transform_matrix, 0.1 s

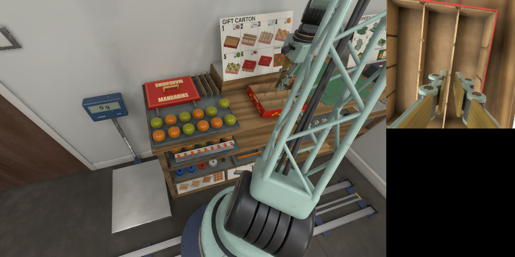R 424 -602 88, 1 0 -100, 94 -35 1, 14. Camera 45 171 640, 52 -32 -79, -52 -86 0
matrix: 0.353 0.935 0.006 0.424 0.936 -0.353 -0.005 -0.602 -0.003 0.007 -1.000 0.088; gripper: 0.014

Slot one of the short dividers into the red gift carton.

matrix: 0.430 0.903 0.001 0.433 0.903 -0.430 -0.002 -0.587 -0.002 0.002 -1.000 0.125
